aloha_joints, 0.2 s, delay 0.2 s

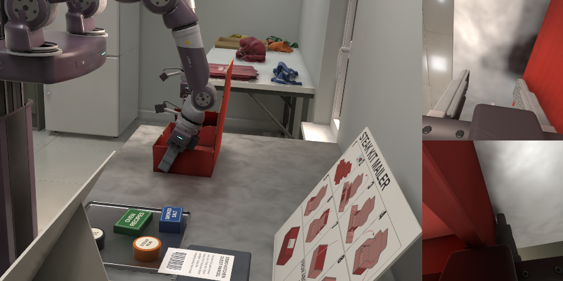R joints -9 64 21 76 5 43 6, 385 -122 23, -42 0 -91, -3 -100 2, 14. L joints 2 30 51 86 -10 13 7, 398 207 72, 0 4 -100, -1 -100 -4, 66. Torso joints 801. Base. Camera 611 -1359 526, -8 94 -32, 99 11 6
[0.027, 0.527, 0.883, 1.506, -0.169, 0.226, 0.130, 0.70, -0.157, 1.123, 0.367, 1.327, 0.091, 0.756, 0.113, 0.15, 0.801, 0.000, 0.000, 0.000]

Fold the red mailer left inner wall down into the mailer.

[-0.038, 0.494, 0.847, 1.556, 0.120, 0.250, -0.084, 0.71, -0.154, 1.153, 0.356, 1.302, 0.096, 0.795, 0.112, 0.13, 0.800, 0.000, 0.000, 0.000]
